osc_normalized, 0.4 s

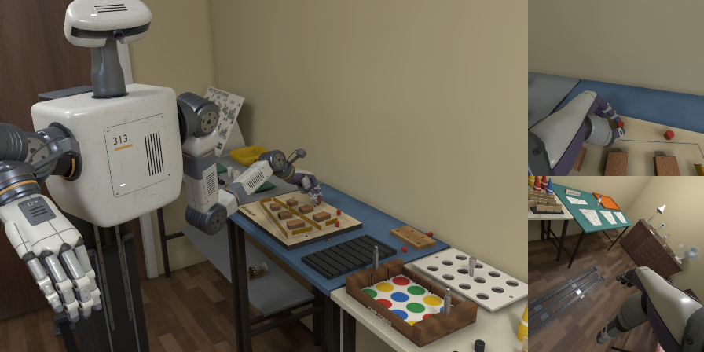R 445 -368 369, 0 0 -100, 100 0 0, 96, tips 15 -12 123, 21 106 124, 4 106 125, -13 107 122, -28 104 102. L 92 734 47, 53 11 -84, 21 -98 0, 2, tips 15 -35 125, 16 -59 126, 6 -44 68, -10 -41 60, -22 -40 55. Base. Camera 1075 -665 751, -62 71 -34, 76 65 -5

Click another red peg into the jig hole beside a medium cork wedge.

[0.000, 0.000, 0.000, 0.000, 0.000, 0.000, -1.00, 0.000, 0.000, 0.000, 0.000, 0.000, 0.000, 0.000, 0.000, 0.000, 0.000, 0.000, 0.000, 0.000, 0.000, 0.000, -0.009, -0.011, -0.031, 0.073, -0.398, -0.067, 1.00, 0.000, 0.000, 0.000, 0.000, 0.000, 0.000, 0.000, 0.000, 0.000, 0.000, 0.000, 0.000, 0.000, 0.000, 0.000, 0.000, 0.000, 0.000]
